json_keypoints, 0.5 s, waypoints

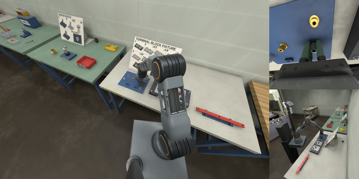R 518 166 26, 0 0 -100, -34 -94 0, 16. Base. Camera 11 174 671, 55 6 -83, 10 -99 0
{"arm": {"points": [517.6, 166.4, 145.7, 524.0, 183.4, 25.8, 512.0, 149.6, 25.7]}, "base": [0.0, 0.0, 0.000]}

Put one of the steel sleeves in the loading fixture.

{"arm": {"points": [512.1, 155.7, 206.2, 515.8, 165.3, 86.3, 509.1, 146.4, 86.2]}}
